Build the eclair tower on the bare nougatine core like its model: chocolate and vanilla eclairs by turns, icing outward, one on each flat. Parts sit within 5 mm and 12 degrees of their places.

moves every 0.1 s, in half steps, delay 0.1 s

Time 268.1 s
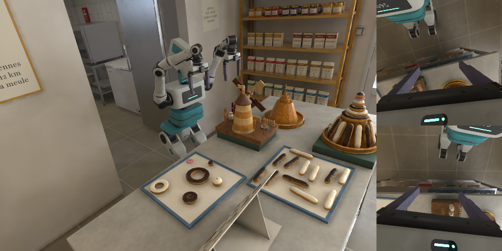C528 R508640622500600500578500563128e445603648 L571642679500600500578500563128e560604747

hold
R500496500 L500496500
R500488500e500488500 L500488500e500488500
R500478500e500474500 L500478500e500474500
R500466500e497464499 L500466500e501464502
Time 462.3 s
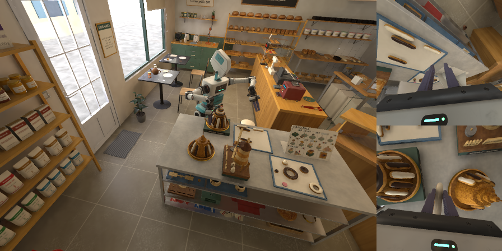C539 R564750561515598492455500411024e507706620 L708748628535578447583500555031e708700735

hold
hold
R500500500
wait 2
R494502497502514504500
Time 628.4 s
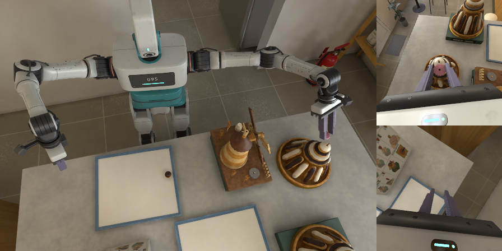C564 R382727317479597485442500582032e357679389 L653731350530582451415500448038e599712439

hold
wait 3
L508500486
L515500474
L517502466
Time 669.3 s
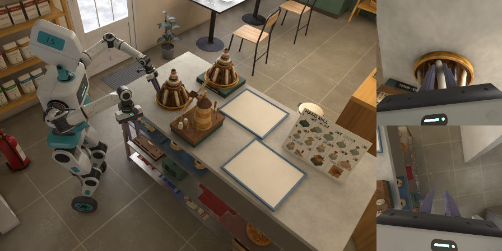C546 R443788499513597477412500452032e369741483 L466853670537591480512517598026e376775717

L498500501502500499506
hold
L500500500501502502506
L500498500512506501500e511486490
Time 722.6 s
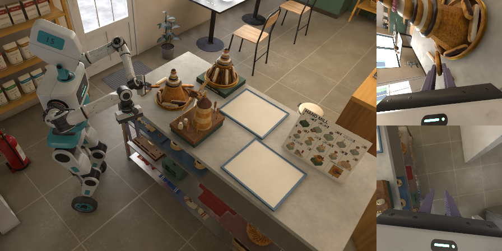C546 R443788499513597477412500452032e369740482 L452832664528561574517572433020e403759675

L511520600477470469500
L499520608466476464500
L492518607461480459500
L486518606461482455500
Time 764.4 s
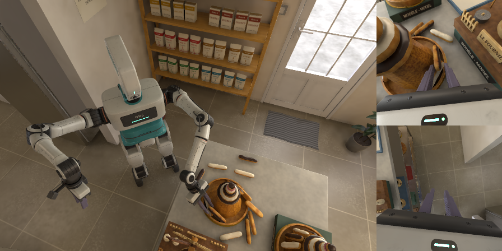C555 R379743317484597479420500560032e333695378 L528806326545581463437500423033e519726418

L504500498
hold
L500500500500500498496
hold
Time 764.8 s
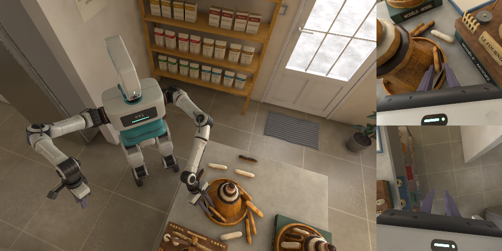C555 R379743317484597479420500560032e333695378 L528806325546581463437500422033e518726418

L500500500500500500500
hold
L500500500500500500496
hold
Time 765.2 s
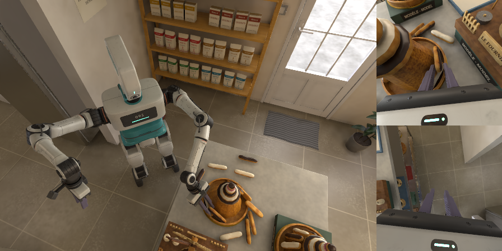C555 R379743317484597479420500560032e333695378 L528806325546581463437500422025e518726418

L500500500500500500496
hold
L500500500500500500496
hold
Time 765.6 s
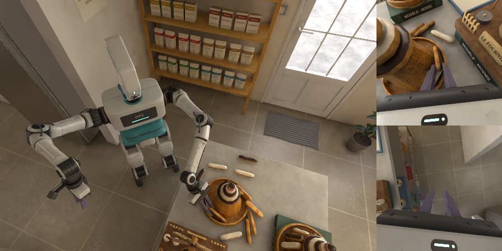C555 R379743317484597479420500560032e333695378 L528806326546581463437500422022e518726418

hold
L500500500500500500496
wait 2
L500498500500500500496
L498496500
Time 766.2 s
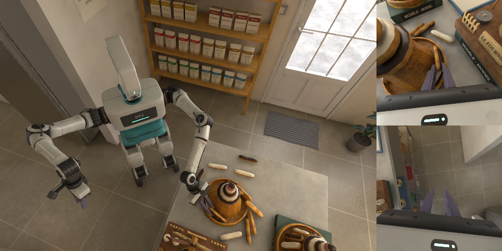C555 R379743317484597479420500560032e333695378 L528806326546581463437500422020e518726418

L496492500
L494490502
L488486501
L482482499
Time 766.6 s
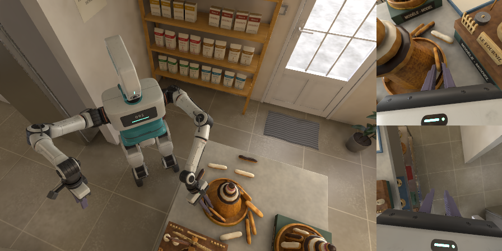C555 R379743317484597479420500561032e333695378 L527803326546581463437500422019e518725418

L474480493
L468480492
L463482490
L461486490
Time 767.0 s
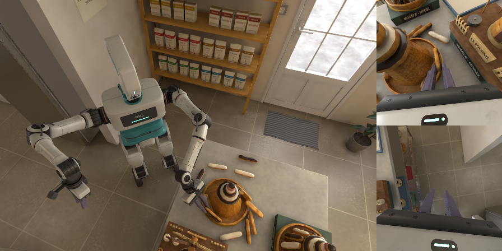C555 R379743317484597479420500561032e333695378 L520799324546581463437500422019e514723416

L476492493
hold
L500500500
hold
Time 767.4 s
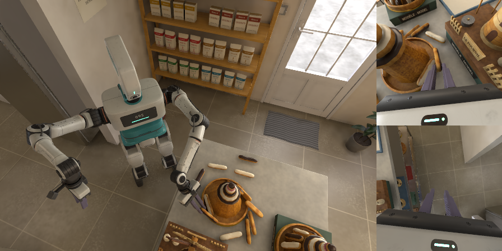C555 R379743317484597479420500560032e333695378 L517798323546581463437500422019e512723415

hold
L480496497
L462494494498502502500
L450494499492512504500
L448496509484526509500
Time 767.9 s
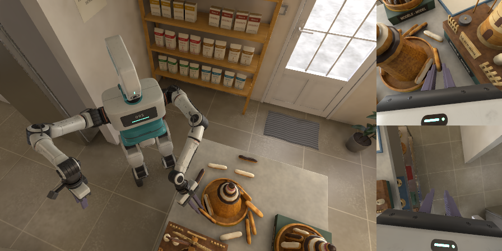C555 R379743317484597479420500561032e333695378 L511798323544581461436499424019e512722415

L451496523479536517500e569474553
L454496532479538521500
L462514530485530517500
L475534521491520511500
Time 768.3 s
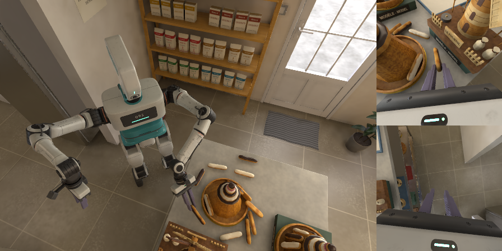C555 R379743318484597479420500560032e333695378 L501797328522577441420480444019e526719426

L489538511
L496530502498502502500
L500524500
L500522500
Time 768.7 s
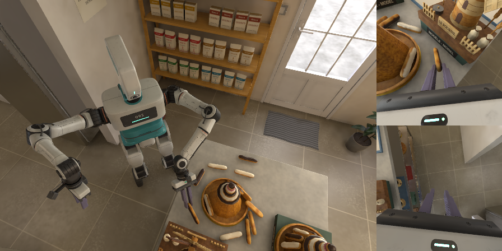C555 R379743317484597479420500561032e333695378 L498804330516576437417476449019e529723427

L496526502
L490532503
L490534503e491514488
L490534501
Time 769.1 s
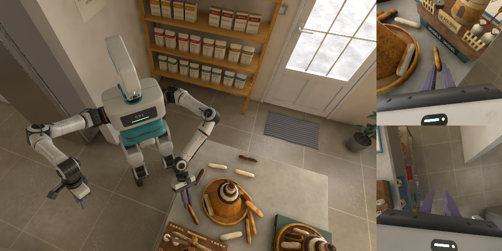C555 R379743317484597479420500561032e333695378 L497810330516576437418476449019e528727425

L492526500
L496516500
hold
L500502498
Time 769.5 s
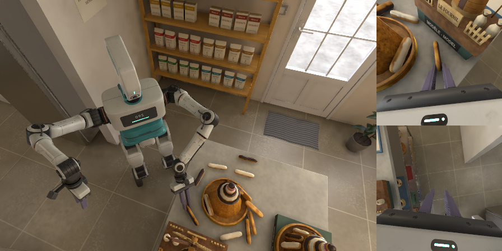C555 R379743317484597479420500560032e333695378 L496815330516576437417476449019e527729424

hold
L500500500
L500500500500500500511
hold
L500498500
hold
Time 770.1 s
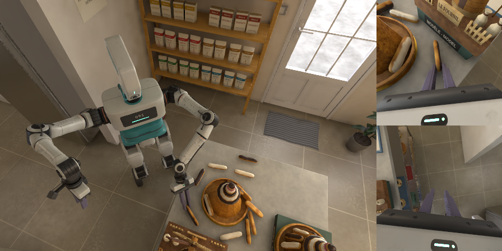C555 R379743317484597479420500560032e333695378 L496815330516576437417476449019e527729424

hold
hold
hold
hold
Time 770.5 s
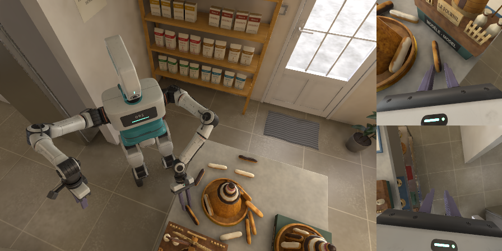C555 R379743317484597479420500560032e333695378 L496815330516576437417476449030e527729424

L500500500500500500512
L500498500
hold
hold
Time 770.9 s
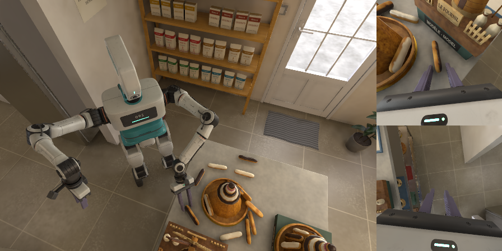C555 R379743317484597479420500560032e333695378 L496815330516576437417476449042e527729424

hold
L500498500
L502498498504500500500
L511502485514500497500
L523506473526502495500
L528506466532500494500
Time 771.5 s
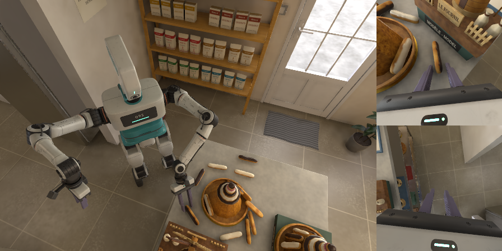C555 R379743318484597479420500561032e333695378 L497815328517580443417481448042e523728421

L528504466532500496500
L526506469532500496500
L527506473530498496500
L517504485518498497500
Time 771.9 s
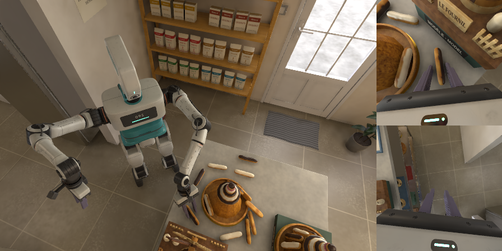C555 R379743317484597479420500561032e333695378 L503816321520591464417497445042e510734412

L510502497
L512498505
L514494505
L510492505
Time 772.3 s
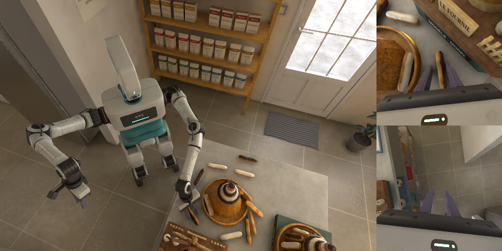C555 R379743317484597479420500560032e334695378 L506817320521593469417500444042e510734412

L508492506500500500500
L508492506
L506492504
L506494504
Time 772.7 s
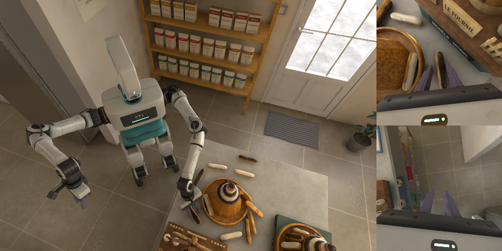C555 R379743317484597479420500560032e333695378 L508815322521593469417500444042e511733413

L508494504
L506492504
L500484502
L498470498
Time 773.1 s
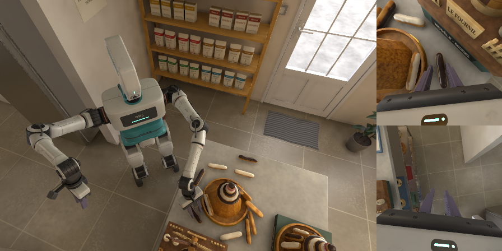C555 R379743317484597479420500560032e333695378 L509813322521593469417500444042e513731414

L498460496
L496462498
L496470500
L500484500
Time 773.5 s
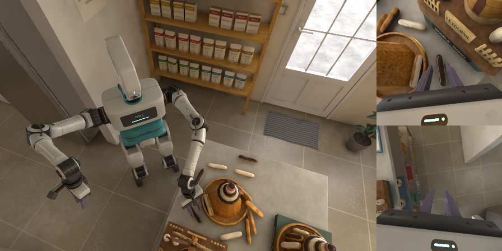C555 R379743317484597479420500561032e333695378 L508805322521593469417500444042e513728414

hold
hold
L500500500
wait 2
L500482500
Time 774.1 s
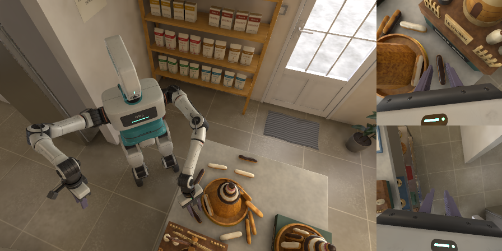C555 R379743317484597479420500560032e333695378 L508804322521593469417500444042e513727414

L500466502500502500497
L507462512496504496500e517464519
L517474525492508492500
L530498538483516487500
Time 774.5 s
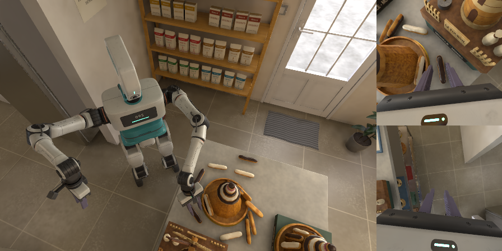C555 R379743317484597479420500560032e333695378 L509798323522591466416501446042e517721418

L537520550475522483500
L531516564471524485500
L524502573472524491500e587498600
L520500575476524493500e586524606
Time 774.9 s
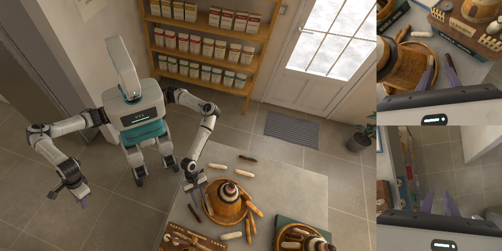C555 R379743317484597479420500560032e333695378 L517799335525580446409501460039e535717437

L518508569480520493500
L512522545488514495500
L505532522494508498500
L502524508e511526511
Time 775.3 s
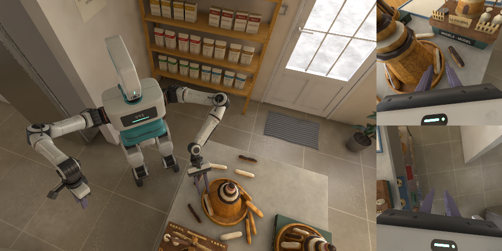C555 R379743318484597479420500560032e333695378 L520802348520571433404500472039e545724451

L502510502
hold
hold
hold
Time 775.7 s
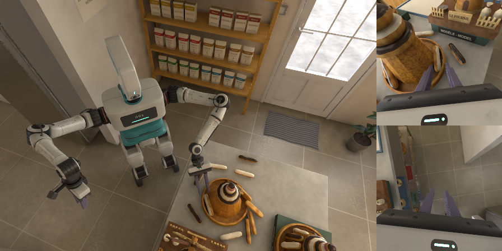C555 R379743317484597479420500560032e334695378 L520804348519571432404500472039e545726451

L504518498500502500500
L508534498500504500500
L508538498
L504530494
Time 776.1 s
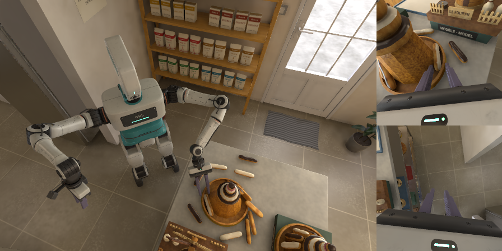C555 R379743317484597479420500560032e334695378 L522810348518571432403500474039e546729451

L500520494
L498514496
L498506496
L494500496
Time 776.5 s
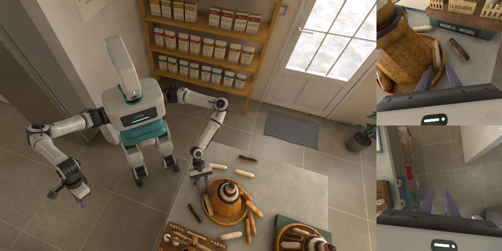C555 R379743317484597479420500560032e334695378 L521813347518571432403500474039e545731449

L492494494500498500500
L492492494500496500500
L494490492500494500500e491490484
L496488492500492500500
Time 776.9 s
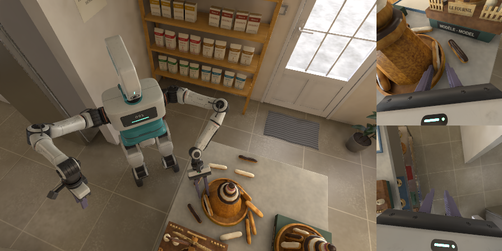C555 R379743317484597479420500560032e334695378 L520812346521571433404500471040e544730447

L491488490498490500500
L489490491498488500500
L487492491500488500500
L486494493500488502500
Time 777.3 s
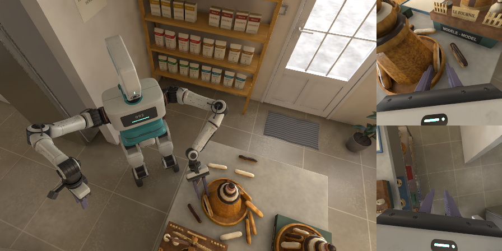C555 R379743317484597479420500560032e334695378 L519809344527571435408501462040e542730442

L488498495
hold
L496504500500500500500
hold
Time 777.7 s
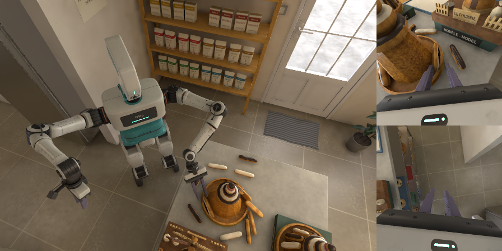C555 R379743317484597479420500560032e334695378 L518809343529571435409500459040e540730440

hold
hold
L500496506
L501490512
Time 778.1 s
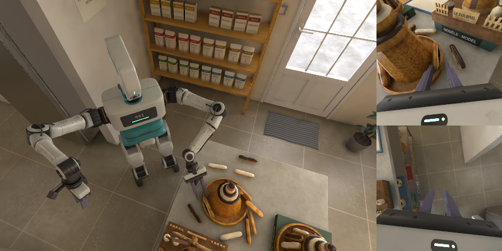C555 R379743317484597479420500561032e333695378 L518809344529571435409500459039e541730441

L501480512
L499474510502500500488
L500478500510502491500e489472491
L503486490517504485500e474468469
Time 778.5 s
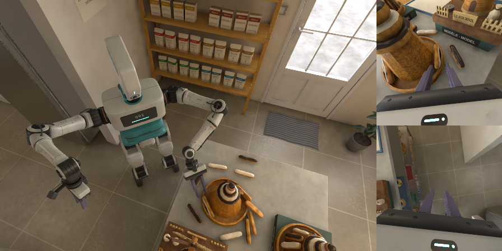C555 R379743318484597479420500561032e334695378 L518804346530572437409503460035e540726441

L507490484521506481500e466470460
L507490482521504479500
L505490484521504479500
L505490486519504481500
